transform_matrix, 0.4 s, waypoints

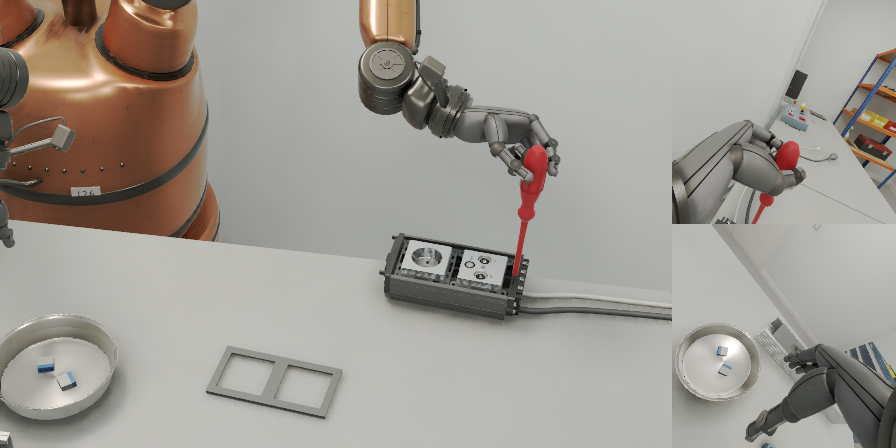R 595 113 142, 0 0 -100, 100 0 0, 81, tips 13 -10 103, 18 89 104, 3 90 105, -11 90 102. L 424 711 226, 81 52 -29, 54 -84 1, 11, tips 15 -22 104, 14 -54 105, 5 -37 58, -9 -35 51. Camera 1452 640 987, -76 -12 -64, -16 99 0
right matrix: 0.000 1.000 0.000 0.595 1.000 0.000 0.000 0.113 0.000 0.000 -1.000 0.142; gripper: 0.081; thumb: 0.013 -0.010 0.103; index: 0.018 0.089 0.104; middle: 0.003 0.090 0.105; ring: -0.011 0.090 0.102
left matrix: 0.240 0.540 0.806 0.424 0.163 -0.841 0.515 0.711 0.957 0.008 -0.290 0.226; gripper: 0.011; thumb: 0.015 -0.022 0.104; index: 0.014 -0.054 0.105; middle: 0.005 -0.037 0.058; ring: -0.009 -0.035 0.051

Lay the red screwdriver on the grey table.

right matrix: 0.001 1.000 0.000 0.595 1.000 -0.001 0.000 0.113 0.000 0.000 -1.000 0.143
left matrix: 0.215 0.673 0.708 0.426 0.205 -0.740 0.641 0.711 0.955 0.007 -0.297 0.222; gripper: 0.005; thumb: 0.013 -0.026 0.105; index: 0.013 -0.051 0.105; middle: 0.005 -0.036 0.063; ring: -0.009 -0.034 0.055
